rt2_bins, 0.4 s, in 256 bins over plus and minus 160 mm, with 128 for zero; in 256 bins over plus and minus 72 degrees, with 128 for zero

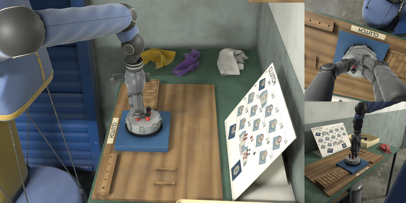R 642 -126 925, 1 1 -100, -39 92 0, 0, tips 0 -10 176, 15 6 178, -15 10 178. Base. Camera 1049 -1318 1805, -23 80 -56, 96 26 -3

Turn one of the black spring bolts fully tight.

0 126 129 128 128 128 57 255 128 128 128 128 128 128 128 128 128 128 128 128
